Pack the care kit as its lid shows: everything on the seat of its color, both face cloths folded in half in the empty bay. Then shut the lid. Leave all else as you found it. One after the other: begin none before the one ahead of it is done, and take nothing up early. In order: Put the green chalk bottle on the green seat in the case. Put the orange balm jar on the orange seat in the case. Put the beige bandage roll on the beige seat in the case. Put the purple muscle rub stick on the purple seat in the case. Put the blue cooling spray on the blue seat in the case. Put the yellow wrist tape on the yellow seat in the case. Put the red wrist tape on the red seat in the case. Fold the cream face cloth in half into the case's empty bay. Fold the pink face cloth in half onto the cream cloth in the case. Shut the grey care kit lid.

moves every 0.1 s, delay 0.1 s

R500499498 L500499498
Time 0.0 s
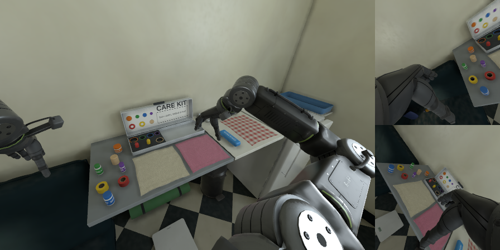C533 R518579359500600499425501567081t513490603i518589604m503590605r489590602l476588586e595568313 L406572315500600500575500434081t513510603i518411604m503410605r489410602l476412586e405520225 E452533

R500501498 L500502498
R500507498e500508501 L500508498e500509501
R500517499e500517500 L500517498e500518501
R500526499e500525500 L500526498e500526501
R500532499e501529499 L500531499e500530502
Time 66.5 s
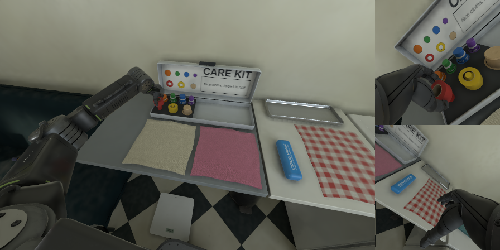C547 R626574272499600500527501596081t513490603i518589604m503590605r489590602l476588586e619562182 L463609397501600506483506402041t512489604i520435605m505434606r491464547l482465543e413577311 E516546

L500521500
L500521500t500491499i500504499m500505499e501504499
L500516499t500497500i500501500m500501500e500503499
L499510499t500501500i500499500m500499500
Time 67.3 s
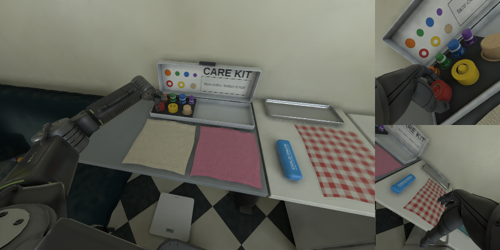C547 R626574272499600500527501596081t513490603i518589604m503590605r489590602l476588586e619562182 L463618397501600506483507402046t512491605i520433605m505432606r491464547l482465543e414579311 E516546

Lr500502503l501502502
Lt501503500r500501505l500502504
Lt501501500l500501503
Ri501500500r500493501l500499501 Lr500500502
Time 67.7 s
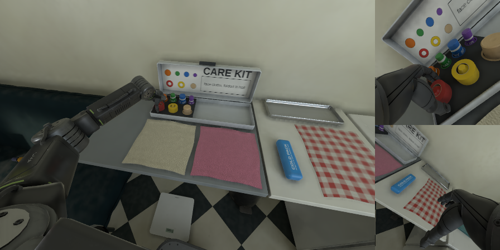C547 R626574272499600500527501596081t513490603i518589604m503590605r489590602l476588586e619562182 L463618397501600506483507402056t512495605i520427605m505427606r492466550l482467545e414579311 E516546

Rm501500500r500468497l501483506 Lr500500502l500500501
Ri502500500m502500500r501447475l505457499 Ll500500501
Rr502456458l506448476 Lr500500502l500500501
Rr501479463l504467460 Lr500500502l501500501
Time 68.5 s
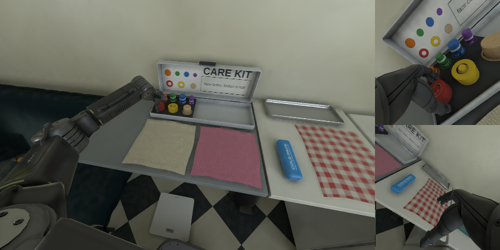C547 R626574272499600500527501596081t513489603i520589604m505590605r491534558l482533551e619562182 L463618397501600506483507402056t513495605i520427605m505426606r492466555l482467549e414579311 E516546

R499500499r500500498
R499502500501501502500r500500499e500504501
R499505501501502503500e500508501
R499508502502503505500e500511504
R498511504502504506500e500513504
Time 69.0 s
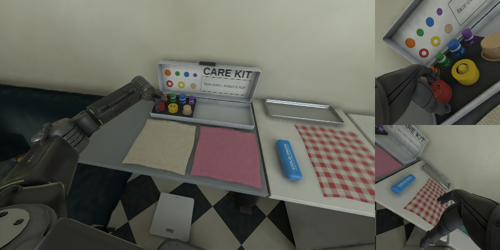C547 R626574272498600500528500596081t513489603i520589604m505590605r492534556l482533550e619563183 L463618397501600507483507402056t513495605i520427605m505426606r492466556l482467550e414579311 E516546

R497514506503505508500e499516503
R495517508503505509500e499519504
R493520511504506511500e499521507
R490522515504505512500e500524511
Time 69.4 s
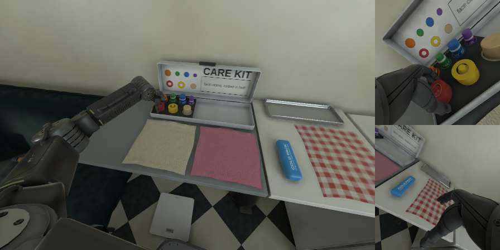C547 R625579274490599503532500595081t513489603i520589604m505590605r492534556l482533550e618568184 L463618397501600506483507402056t513495605i520427605m505426606r492466556l482467550e414580311 E516546

R487523519504505513500e500527514
R483524523505504515500e499529517
R478524528505504516500e499530521
R471524533505502516500e499532526
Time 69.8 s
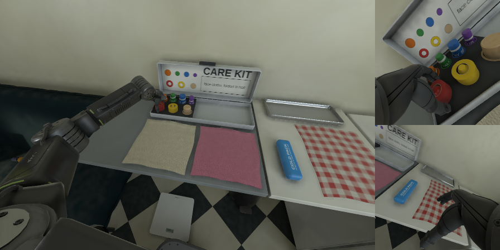C547 R621586280476597508538502593081t513489603i520589604m505590605r492534556l482533550e618576187 L463618397501600506483507402056t513495605i520427605m505426606r492466556l482467550e414579311 E516546

R465522538505501517500e500531532
R458519542504499516500e501529537
R451516546504497516500e501527543
R444512549504495515500e500525549
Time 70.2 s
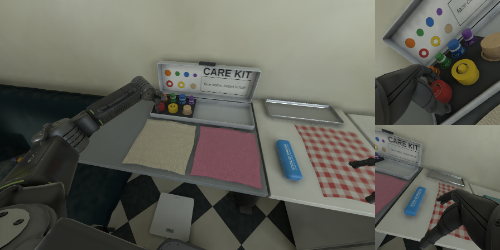C547 R612593290461591512539504592081t513489603i520589604m505590605r492534556l482533550e618586197 L463618397501600507483507402056t513495605i520427605m505426606r492466556l482467550e414580311 E516546

R437507550504494514500e500520553
R431502549503492512500e500514558
R426498547502490510500e500508561
R422495543502489507500e500501563
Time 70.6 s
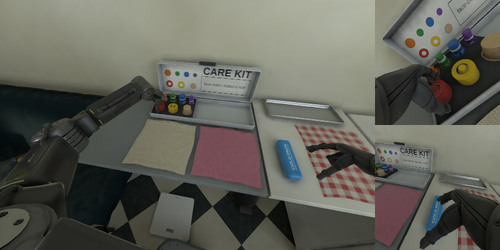C547 R594597306446583513533507594081t513489603i520589604m505590605r492534556l482533550e618593213 L463618397501600507483507402056t513495605i520427605m505426606r492466556l482467550e414579311 E516546

R421493538501488504500e499493564
R421493532501488501500e499485563
R425494525500488497500e499476562 L500499499
R430496519500489494500e498469559
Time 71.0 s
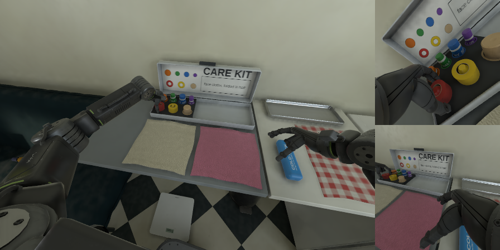C547 R566595320439579505519509598081t513489603i520589604m505590605r492534556l482533550e618592233 L463618397501600507483507402056t513495605i520427605m505426606r492466556l482467550e414579310 E516546

R438499514500490491500e497464555
R447503510500491489500e496458550
R457507506500493486500e495454545
R469510504500495484500e495449539
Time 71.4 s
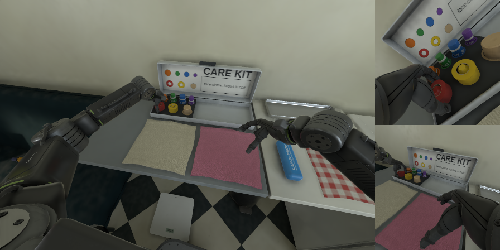C547 R545595326446584498508508599081t513489603i520589604m505590605r492534556l482533550e617581251 L463618397501600506483507402056t513495605i520427605m505426606r492466556l482467550e414579310 E516546

R480511503500497483500e496447532
R492513503501498482500e495445526
R502513504501500482500e492447522
R512512504501502482500e493449515 L500499499e502500501
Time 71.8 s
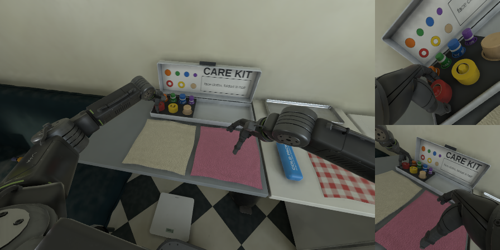C547 R537599327462592496505507600081t513489603i520589604m505590605r492534556l482533550e616564262 L463618397501600506483507402056t513495605i520427605m505426606r492466556l482467550e414579310 E516546

R519509504502503483500e493452510
R525507504502504483500e492454507
R528505504502505484500e494458503
R529503505502505486500e492461502
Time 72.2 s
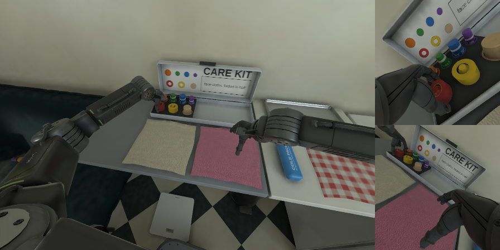C547 R543603329480598498508503600081t513489603i520589604m505590605r492534556l482533550e614549266 L463618397501600506483507402056t513495605i520427605m505426606r492466556l482467550e414579310 E516546

R528500504502505488500e493467500
R526499503502505490500e494472499
R523498502502504491500e494477499
R518498502502503493500e496483499
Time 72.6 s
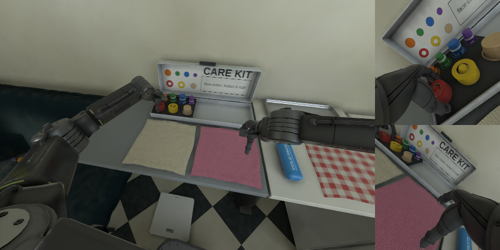C547 R552604331494600501514499599081t513489603i520589604m505590605r492534556l482533550e612538266 L463618397501600506483507402056t513495605i520427605m505426606r492466556l482467550e414579310 E516546

R513498501e497489499
R507498500501502498500
R503499499500501499500
hold
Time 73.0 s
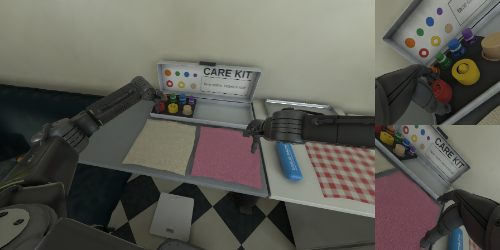C547 R557604332500600503517497599081t513489603i520589604m505590605r492534556l482533550e611533265 L463618397501600506483507402056t513495605i520427605m505426606r492466556l482467550e414579310 E516546

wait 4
R500499498
hold
hold
hold
R490500500t500504501i500494501m500496500 L500490499
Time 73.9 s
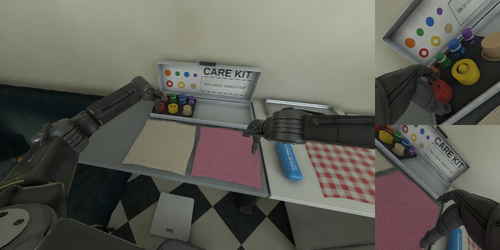C547 R557604331501600503517497598081t513489603i520589604m505590605r492534556l482533550e611533265 L463618397501600506483507402056t513495605i520427605m505426606r492466556l482467550e414579310 E516546

R479500503t500509501i500488501m500491500 L500481499
R465501505t500511501i500486501m500488500 L500473499
R455502508501501500500t500513500i500489500m500488500e467500534 L500470498t500497500i500503500m500503500
R445503509t500512500i500491500m500488500e458500539 L497472492t500495500i500505500m500505500
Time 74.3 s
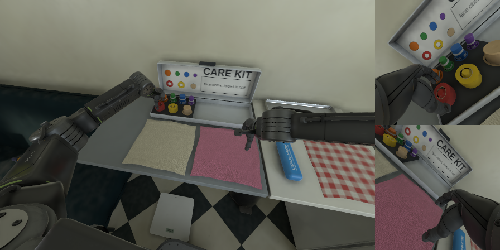C547 R550604333501600503517497598065t513500605i520575606m505579605r492534556l482533550e608533269 L463613397501600507483507402056t513495605i520427605m505427606r492466556l482467550e414578311 E516546

R439504510501501500500t500505500i500496500m500495500e451501541 L494475483i500505500m500505500
R437503510500501500500t500505500i500497500m500495500e448504539 L489484467499501500500t500499500i500501500m500501500
R437503510t500504500m500498500e448506535 L484493452t500495500i500503500m500503499r500500499l500500499
R439503510500501501500t500513499i500494499m500494499r500500498l500500498e446507531 L481500441498502500500t500498500i500501500m500501500r500501500l501500500
